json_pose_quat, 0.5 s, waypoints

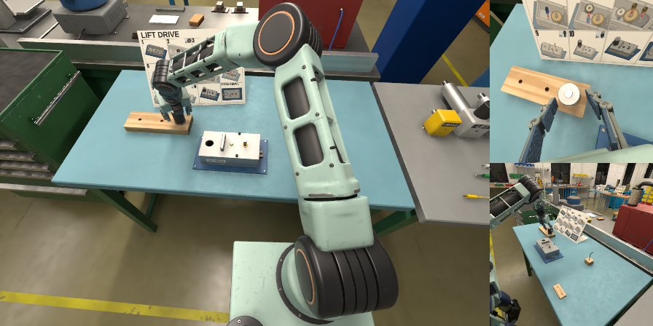R 598 418 90, 41 22 -88, 46 -89 0, 67. Base. Camera -10 137 692, 54 2 -84, 3 -100 0
{"arm": {"position": [0.598, 0.418, 0.090], "rotation": [0.058, -0.943, -0.228, -0.234], "gripper": 0.067}, "base": [0.000, 0.000, 0.000]}

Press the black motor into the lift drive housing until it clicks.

{"arm": {"gripper": 0.036}}
